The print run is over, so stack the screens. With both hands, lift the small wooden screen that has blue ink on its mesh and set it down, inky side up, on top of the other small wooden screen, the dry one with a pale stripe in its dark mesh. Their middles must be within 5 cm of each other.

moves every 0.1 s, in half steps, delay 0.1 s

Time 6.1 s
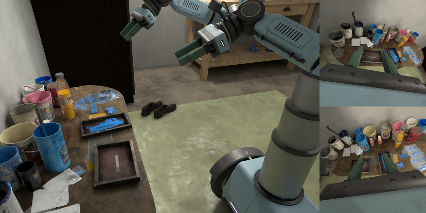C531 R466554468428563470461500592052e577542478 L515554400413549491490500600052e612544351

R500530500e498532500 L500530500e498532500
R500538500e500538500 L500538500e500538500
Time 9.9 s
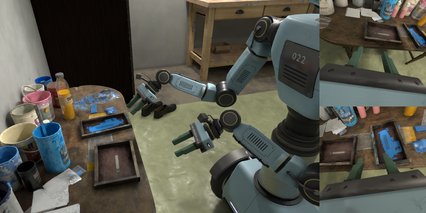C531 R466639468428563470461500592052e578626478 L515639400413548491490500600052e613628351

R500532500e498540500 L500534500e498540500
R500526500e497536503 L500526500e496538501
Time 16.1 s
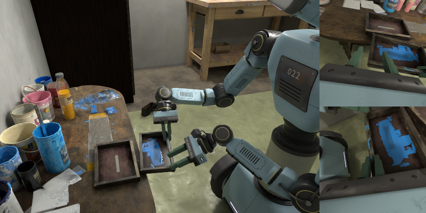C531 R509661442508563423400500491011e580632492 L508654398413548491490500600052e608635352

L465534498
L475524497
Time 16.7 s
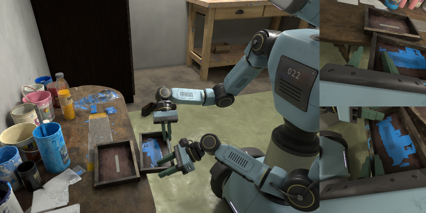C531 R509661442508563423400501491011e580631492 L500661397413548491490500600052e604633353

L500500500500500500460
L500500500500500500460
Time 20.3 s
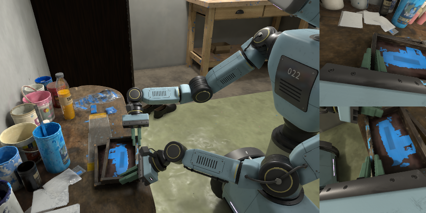C531 R477654426507564423400500491011e548614474 L468654380413548492490500600011e582617353

hold
hold
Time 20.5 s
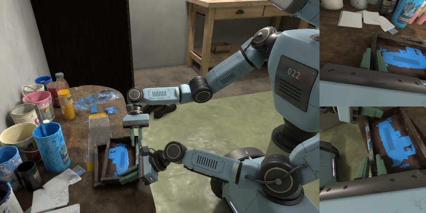C531 R477654425506563423400500491026e548615474 L468654381413548492491500600021e582617353

hold
R500500502
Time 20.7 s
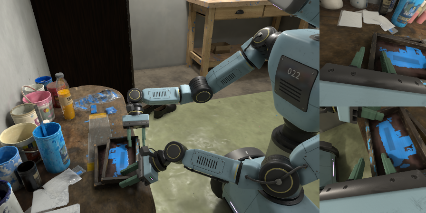C531 R477654425506563423400500491046e548615474 L468655381413549492491500600046e582617353

hold
R501490504 L502490500
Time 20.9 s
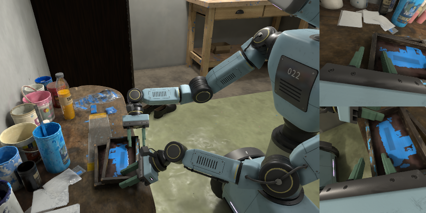C531 R477654426507563423400500491046e548615474 L468655381413549492491500600046e582617352

R500472508 L508472500
R498450519 L519450502
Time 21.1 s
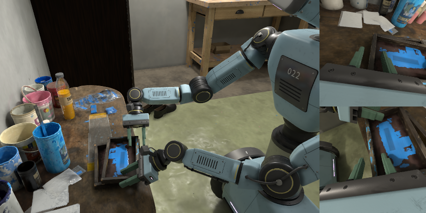C531 R477653426507563423400500491046e548615475 L468653381413549492491500600046e582617352

R495430534 L531432503e524524489
R493422544 L542422503e531528493
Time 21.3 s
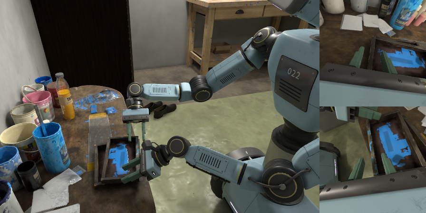C531 R477647428507563423400500491046e548614476 L471647381413549492491500600046e584619350

R495422552 L552424503500498500500e536530504
R495434550 L549434501e532524505
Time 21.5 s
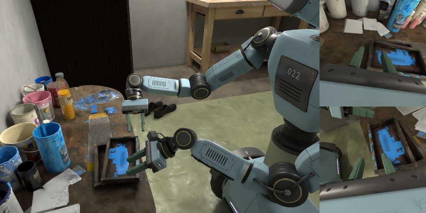C531 R476636435506563423400500491046e547612481 L478636381413549492491500600046e589624350

R495450544 L542450503
R496468529 L529470502
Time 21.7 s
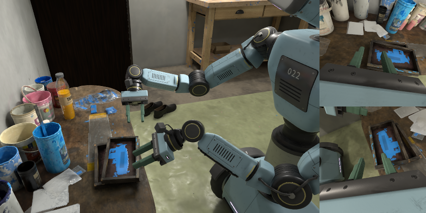C531 R476630440506563423400500492046e546610484 L482630382413549492491500600046e591625350

L513488503
L502498502
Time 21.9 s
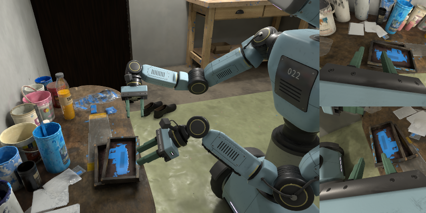C531 R476628442506563423400500491046e545609485 L484629382413549492491500600046e592626350

hold
hold
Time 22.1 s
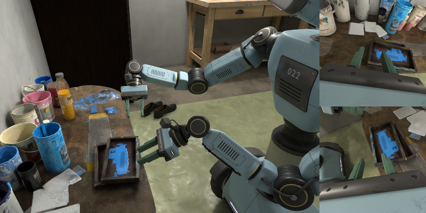C531 R476628442507563423400500491046e545609485 L484629382413549492491500600046e592626350

R500500500
hold
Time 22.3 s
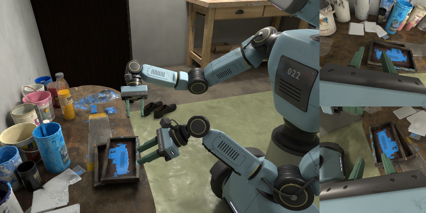C531 R476628442507563423400500491046e545609485 L484629382413549492491500600046e592626350

hold
hold
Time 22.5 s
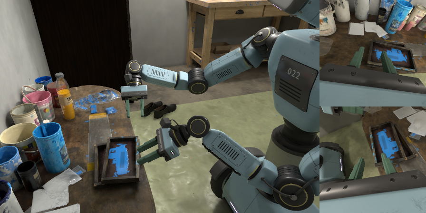C531 R476628442507563423400500491046e545609485 L484629382413549492491500600046e592626350

hold
hold
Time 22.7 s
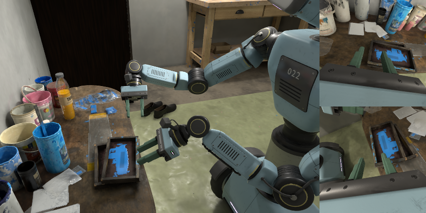C531 R476628442507563423400500491046e545609485 L484629382413549492491500600046e592626350

done
